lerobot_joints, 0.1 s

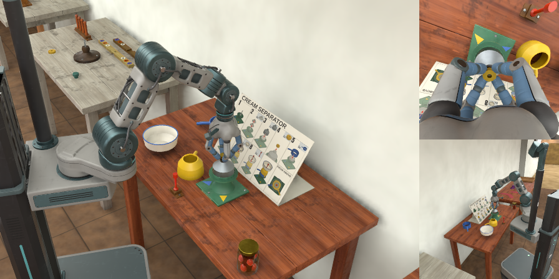R joints 41 -57 26 106 0 49 -70, 555 0 158, 0 0 -100, 7 100 0, 21, tips 0 -19 155, 20 0 156, 0 20 156, -19 0 156. Torso joints 553. Base. Camera 197 -1358 1216, 18 80 -58, 98 -22 0
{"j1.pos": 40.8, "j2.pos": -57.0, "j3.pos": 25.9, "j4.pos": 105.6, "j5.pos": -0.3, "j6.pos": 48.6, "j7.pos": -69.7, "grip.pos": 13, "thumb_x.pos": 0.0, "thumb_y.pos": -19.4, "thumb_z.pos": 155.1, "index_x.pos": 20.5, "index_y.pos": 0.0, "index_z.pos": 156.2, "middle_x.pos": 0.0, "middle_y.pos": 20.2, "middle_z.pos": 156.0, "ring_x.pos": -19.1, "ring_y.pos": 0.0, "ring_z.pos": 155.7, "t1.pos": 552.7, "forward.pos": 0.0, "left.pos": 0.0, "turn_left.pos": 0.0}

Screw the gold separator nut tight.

{"j1.pos": 38.9, "j2.pos": -55.0, "j3.pos": 25.3, "j4.pos": 106.5, "j5.pos": 0.2, "j6.pos": 48.5, "j7.pos": -42.6, "grip.pos": 4, "thumb_x.pos": 0.0, "thumb_y.pos": 2.2, "thumb_z.pos": 142.6, "index_x.pos": -16.5, "index_y.pos": 0.0, "index_z.pos": 129.3, "middle_x.pos": 0.0, "middle_y.pos": -16.5, "middle_z.pos": 129.2, "ring_x.pos": 16.7, "ring_y.pos": 0.0, "ring_z.pos": 129.8, "t1.pos": 553.8, "forward.pos": 0.0, "left.pos": 0.0, "turn_left.pos": 0.0}
